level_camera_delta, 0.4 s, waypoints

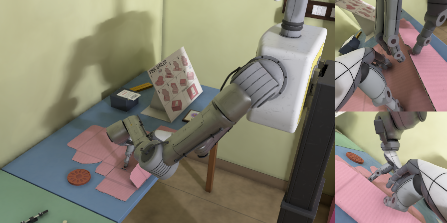R -51 983 1323, -51 85 15, -82 -53 23, 21, tips 16 33 134, 25 70 135, 6 70 135, -11 71 131. L -123 1034 1344, -1 100 3, -31 3 -95, 100, tips 9 7 134, 25 -108 135, 6 -109 135, -11 -109 131. Base. Camera 1051, 2 51 86, 100 -3 0

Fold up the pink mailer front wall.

R523486489500500503497t501503500i500500500m500500500r500500500 L501518498500500498485t502486502i500500500m498496501r500500500 B500500500
